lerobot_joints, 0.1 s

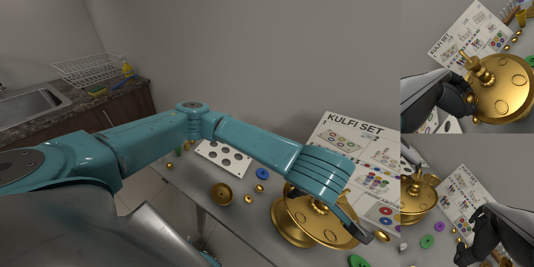R joints 42 96 -21 132 84 -64 32, 406 -350 253, 0 0 -100, 98 20 0, 34, tips 15 13 110, 15 81 111, 6 43 75. L joints 83 6 -82 111 41 -98 82, 424 -73 156, 0 0 -100, -97 25 0, 23, tips 15 -28 124, 24 -67 125, 6 -65 125. Torso joints 299. Base. Head 36 44. Camera 137 49 537, 57 42 -70, 59 -80 0
{"right_j1.pos": 41.7, "right_j2.pos": 96.3, "right_j3.pos": -21.0, "right_j4.pos": 132.1, "right_j5.pos": 84.4, "right_j6.pos": -63.8, "right_j7.pos": 31.6, "right_grip.pos": 36, "right_thumb_x.pos": 15.4, "right_thumb_y.pos": 12.8, "right_thumb_z.pos": 110.5, "right_index_x.pos": 15.3, "right_index_y.pos": 80.8, "right_index_z.pos": 111.1, "right_middle_x.pos": 6.3, "right_middle_y.pos": 43.4, "right_middle_z.pos": 74.7, "left_j1.pos": 82.6, "left_j2.pos": 5.6, "left_j3.pos": -82.0, "left_j4.pos": 110.8, "left_j5.pos": 40.5, "left_j6.pos": -98.0, "left_j7.pos": 82.0, "left_grip.pos": 24, "left_thumb_x.pos": 14.9, "left_thumb_y.pos": -28.0, "left_thumb_z.pos": 124.5, "left_index_x.pos": 24.2, "left_index_y.pos": -67.1, "left_index_z.pos": 124.6, "left_middle_x.pos": 5.8, "left_middle_y.pos": -65.0, "left_middle_z.pos": 125.1, "t1.pos": 298.6, "forward.pos": 0.0, "left.pos": 0.0, "turn_left.pos": 0.0, "pan.pos": 36.5, "tilt.pos": 44.4}

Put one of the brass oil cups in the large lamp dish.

{"right_j1.pos": 41.7, "right_j2.pos": 96.3, "right_j3.pos": -21.1, "right_j4.pos": 132.1, "right_j5.pos": 84.4, "right_j6.pos": -63.8, "right_j7.pos": 31.6, "right_grip.pos": 36, "right_thumb_x.pos": 15.3, "right_thumb_y.pos": 12.3, "right_thumb_z.pos": 109.7, "right_index_x.pos": 15.3, "right_index_y.pos": 81.3, "right_index_z.pos": 111.6, "right_middle_x.pos": 6.3, "right_middle_y.pos": 43.7, "right_middle_z.pos": 74.8, "left_j1.pos": 82.6, "left_j2.pos": 5.6, "left_j3.pos": -82.0, "left_j4.pos": 110.8, "left_j5.pos": 40.5, "left_j6.pos": -98.0, "left_j7.pos": 82.0, "left_grip.pos": 9, "left_thumb_x.pos": 15.4, "left_thumb_y.pos": -29.1, "left_thumb_z.pos": 124.0, "left_index_x.pos": 24.2, "left_index_y.pos": -66.2, "left_index_z.pos": 124.2, "left_middle_x.pos": 5.8, "left_middle_y.pos": -65.0, "left_middle_z.pos": 125.1, "t1.pos": 298.6, "forward.pos": 0.0, "left.pos": -0.1, "turn_left.pos": 0.0, "pan.pos": 36.4, "tilt.pos": 44.4}
